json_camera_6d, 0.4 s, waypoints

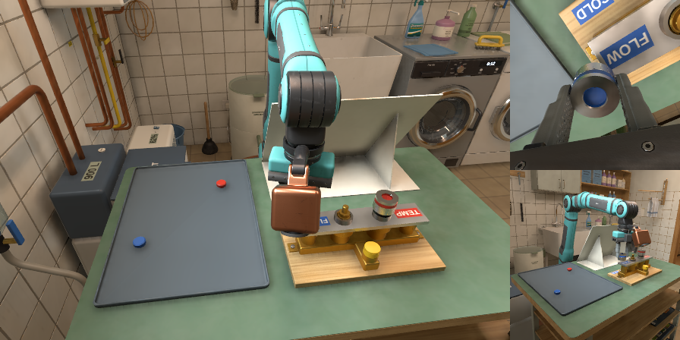R 82 73 621, 0 81 58, 98 12 -17, 43. Base. Camera 1392, 0 -82 -58
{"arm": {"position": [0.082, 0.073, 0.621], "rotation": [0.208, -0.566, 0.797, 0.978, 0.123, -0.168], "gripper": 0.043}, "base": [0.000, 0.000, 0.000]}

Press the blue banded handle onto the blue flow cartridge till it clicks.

{"arm": {"position": [0.176, 0.030, 0.612], "rotation": [0.191, -0.567, 0.801, 0.982, 0.107, -0.159], "gripper": 0.024}, "base": [0.000, 0.000, 0.000]}
